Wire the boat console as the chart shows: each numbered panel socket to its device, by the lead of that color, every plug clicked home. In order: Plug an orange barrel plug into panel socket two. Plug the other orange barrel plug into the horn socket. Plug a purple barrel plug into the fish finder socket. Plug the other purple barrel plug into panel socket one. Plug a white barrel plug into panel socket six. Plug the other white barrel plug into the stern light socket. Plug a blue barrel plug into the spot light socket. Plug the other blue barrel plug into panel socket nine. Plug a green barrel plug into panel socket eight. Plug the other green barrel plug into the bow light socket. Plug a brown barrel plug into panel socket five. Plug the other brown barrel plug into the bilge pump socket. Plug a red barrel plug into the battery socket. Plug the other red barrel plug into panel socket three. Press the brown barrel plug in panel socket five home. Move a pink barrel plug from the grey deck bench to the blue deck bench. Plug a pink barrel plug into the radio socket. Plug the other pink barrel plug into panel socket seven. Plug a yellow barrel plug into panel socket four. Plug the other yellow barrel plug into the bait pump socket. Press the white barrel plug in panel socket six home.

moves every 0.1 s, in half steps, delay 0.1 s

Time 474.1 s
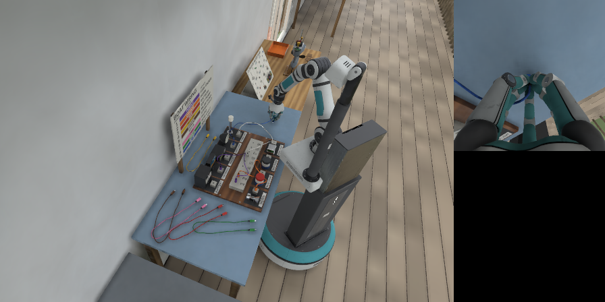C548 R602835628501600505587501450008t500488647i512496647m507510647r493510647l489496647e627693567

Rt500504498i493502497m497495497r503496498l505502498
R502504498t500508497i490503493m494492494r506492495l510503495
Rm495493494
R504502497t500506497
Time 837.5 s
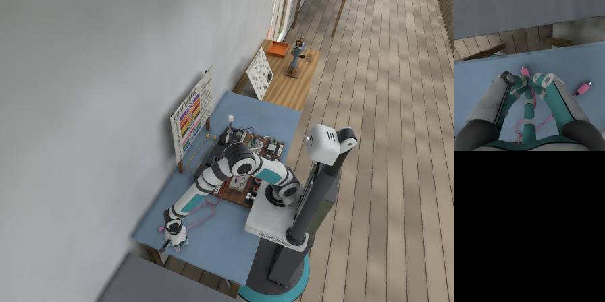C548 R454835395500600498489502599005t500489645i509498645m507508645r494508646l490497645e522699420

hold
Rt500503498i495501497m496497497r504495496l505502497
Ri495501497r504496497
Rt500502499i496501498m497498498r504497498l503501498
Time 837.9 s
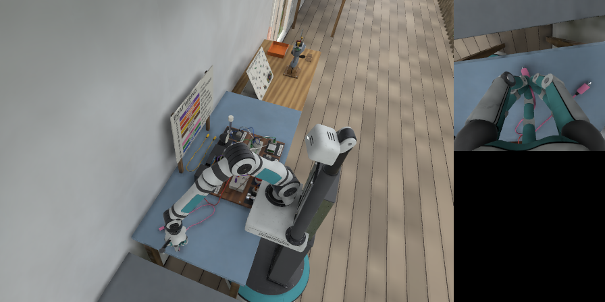C548 R454835395500600498489502599004t500489645i509498645m507507645r493508645l491497645e522699420

R504500499r503497498
Rt500503499i494501497m496497498r504496497l504501498
R503500495
R504502491t500504498i493501496m495496497r505495496l506501497
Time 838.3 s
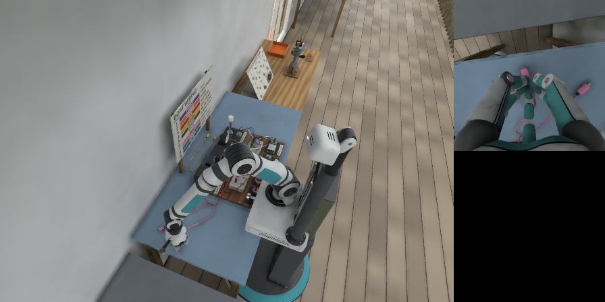C548 R455835395500600498489502599005t500489645i509498645m507508645r493508645l491498645e522699420

R504502491t500505498m495495497r505494496
R504502491
hold
Ri493501496
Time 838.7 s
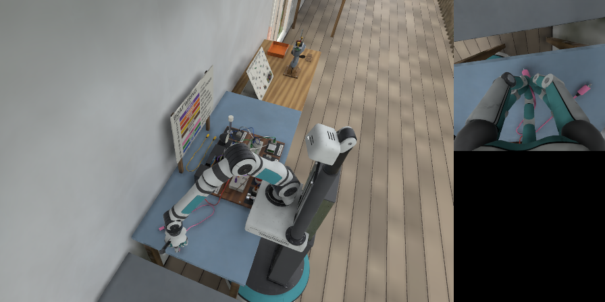C548 R455834393500600498489502599004t500490646i509498645m507507645r493508645l491498645e522699420

R504504497l507501496
hold
hold
R505504495
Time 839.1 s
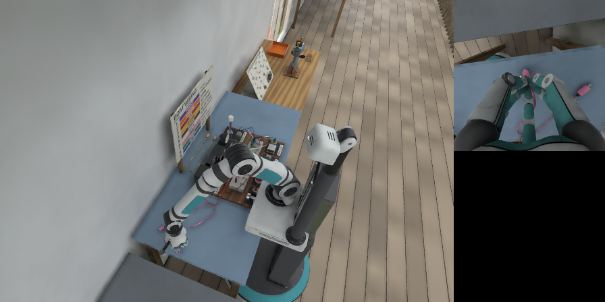C548 R455834393500600498489502599004t500490646i509498645m507507645r493508645l491498645e522699419

R506504491
R506504489
R506504489
R504504491
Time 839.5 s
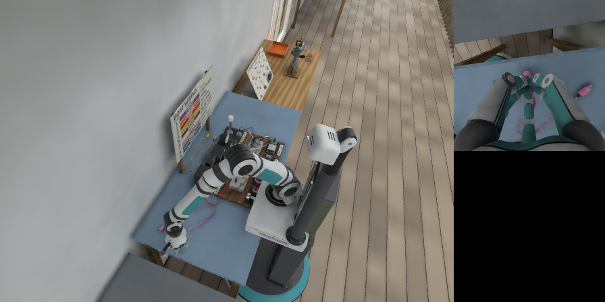C548 R455834391500600498489502599004t500490646i509498645m507507645r493507645l491498645e522699418

R504506491m495495496
R505506493l506502497
hold
R504506499
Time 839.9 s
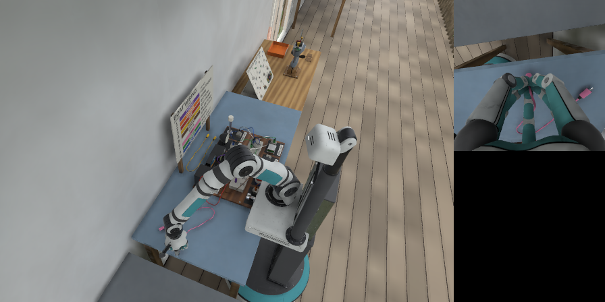C548 R455834389500600498489502599002t500491645i508497645m506506645r493506645l491497645e523699418

hold
hold
hold
R504504501t500508495i487504492m491490492r509490492l512504492
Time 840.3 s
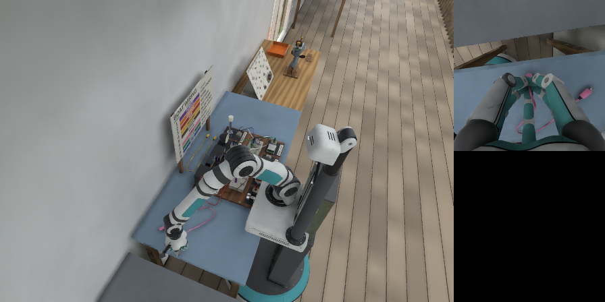C548 R455834389500600498489502599002t500491645i508497645m506506644r493506645l491497645e522699418

Rt500514491i479507485m487484486r514484486l520507486
R504502501t500515490i477508483m485482484r515482484l522507484
Rt500515490
R502500500
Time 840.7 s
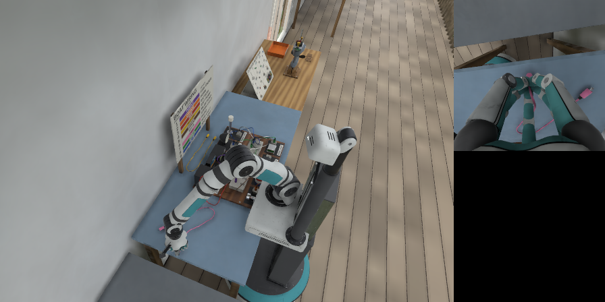C548 R456834389500600498489502599001t500492645i508497645m506506644r493506644l492497644e523699418

R502498500
R502494502r515482483
R504486501
R502474502t500510493i483506489m489488489r511487489l516505489
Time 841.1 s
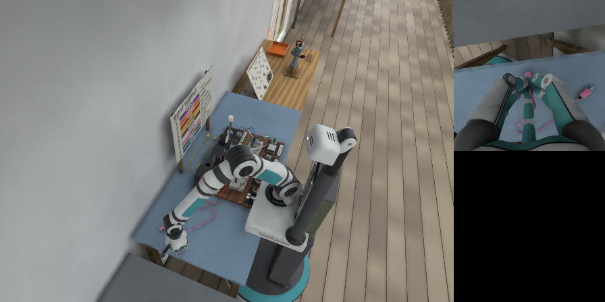C548 R456833389500600498489502599001t500492645i508497645m506506645r493506645l492497645e523698418

R502470500t500510494i484506490m490488490r511488490l515505490
R502480500
R502492502i484505489
Rr512487489
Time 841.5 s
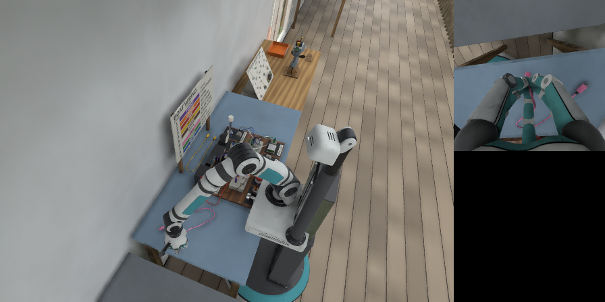C548 R456829389500600498489502599001t500492645i508497645m506506645r493506645l492497645e525697419

hold
hold
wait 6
R505472503499498504500t500513491i480507485m487485486r514484486l519506486
R505444507498496509500t500519486i472509477m482478478r519478478l527509478
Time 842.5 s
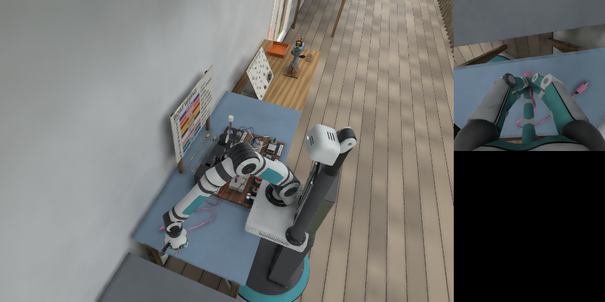C548 R456828389500600498489502599001t500492645i508497645m506506645r493506645l492497645e527695419

R509424517496490511500t500520485i471509475m482477476r519477476l528509476
R516416530496482513500
R524418555498478513500
R534428577500476510500
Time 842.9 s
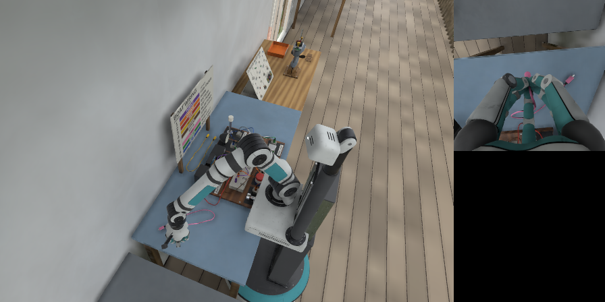C548 R458812394491599495478503598001t500492645i508498645m506506645r493506645l492497645e541685427

R542448594501476508500t500522483i468511471m480474471r521474471l531510472
R545466604505476505500t500525480i465511466m478472467r523471467l534511467
R546482609506476501500t500527477i462512461m476469462r525469462l537512462
R547492611506476501500
